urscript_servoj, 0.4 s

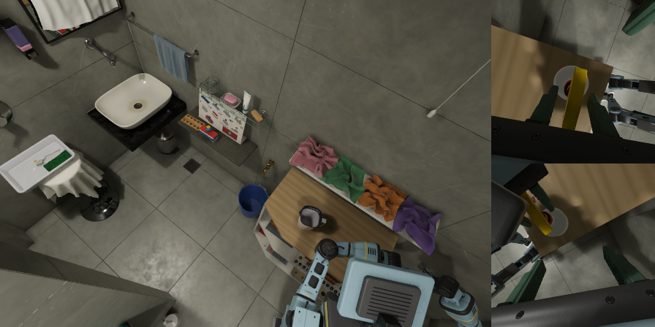R joints 95 65 -39 128 99 -104 6, 407 -283 220, 14 21 -97, 81 -58 -1, 88. L joints 121 -7 -84 81 96 -82 -16, 416 -176 159, -8 -24 -97, -97 26 1, 45. Torso joints 381. Base. Camera 16 587 1549, 50 7 -86, 29 -95 9
servoj([1.6519, 1.1359, -0.6796, 2.2345, 1.7254, -1.8155, 0.1095]) # right
rq_move(52) # right
servoj([2.1067, -0.1292, -1.4575, 1.4162, 1.6676, -1.4389, -0.2834]) # left
rq_move(151) # left
set_torso([0.381])
set_base([0.000, 0.000, 0.0000])

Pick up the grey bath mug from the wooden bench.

servoj([2.1109, -0.1262, -1.4528, 1.4195, 1.6714, -1.4439, -0.2821]) # left
rq_move(135) # left
